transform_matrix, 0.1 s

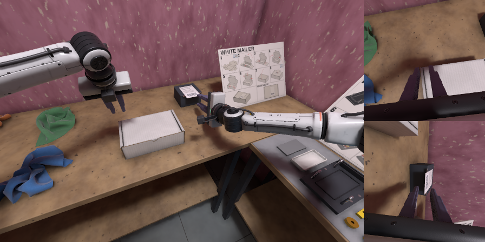R 736 -157 93, 93 20 -29, 31 -3 95, 31. L 631 175 147, 46 12 -88, 24 -97 0, 24. Base. Head -6 40. Camera 154 -9 472, 76 -8 -65, -11 -99 0
right matrix: -0.182 0.305 0.935 0.736 0.979 -0.027 0.200 -0.157 0.086 0.952 -0.294 0.093; gripper: 0.031
left matrix: 0.856 0.244 0.456 0.631 0.214 -0.970 0.116 0.175 0.470 -0.002 -0.883 0.147; gripper: 0.024
base: 0.000 0.000 0.000
head: -0.108 0.704

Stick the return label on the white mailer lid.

right matrix: -0.244 0.236 0.941 0.754 0.970 0.054 0.238 -0.153 0.005 0.970 -0.242 0.086
left matrix: 0.856 0.244 0.456 0.632 0.214 -0.970 0.116 0.175 0.470 -0.002 -0.883 0.147
head: -0.110 0.704
